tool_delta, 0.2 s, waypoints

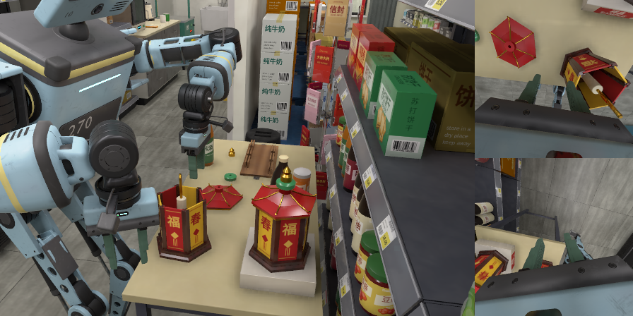R -179 460 534, 0 100 0, -95 0 -31, 39. L -102 522 976, 0 100 0, -24 0 -97, 51. Base. Camera 701, 1 44 90, 100 -2 0

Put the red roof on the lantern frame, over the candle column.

R500499500500500500500 L510441520500500500500 B500500500
